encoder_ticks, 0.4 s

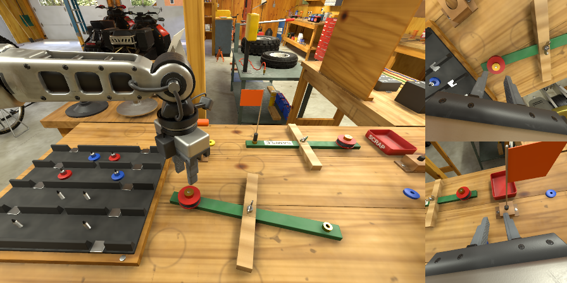R joints 116 90 -118 78 -73 46 157, 490 -588 116, 69 5 -72, 8 -100 0, 32. L joints 104 29 -98 107 -79 85 -148, 398 71 116, 0 0 -100, -70 -71 0, 36. Torso joints 386. Base. Camera 126 3 413, 79 3 -61, 3 -100 0
3364,3074,702,2937,1213,2567,3830,32,3230,2373,936,3261,1154,3021,366,36,386,0,0,2048

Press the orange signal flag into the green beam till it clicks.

3319,3017,680,2862,1255,2495,3836,32,3230,2373,936,3262,1154,3021,367,36,386,0,0,2048
